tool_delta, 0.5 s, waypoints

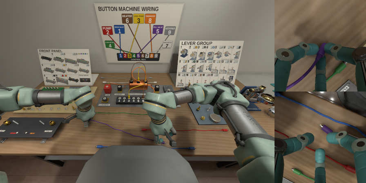R 128 481 201, 29 96 -5, -94 29 17, 24, tips 0 -20 146, 18 10 147, -17 10 147. L -299 521 305, -29 96 6, -93 -30 21, 10, tips 0 16 145, 10 -6 145, -11 -5 144. Base. Head 0 42. Camera 547, 0 68 73, 100 0 0

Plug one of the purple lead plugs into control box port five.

R500500500500500500501t500499501i500500500m500500500 L501463448500500500490t500491496i489506493m511504494 B500500500
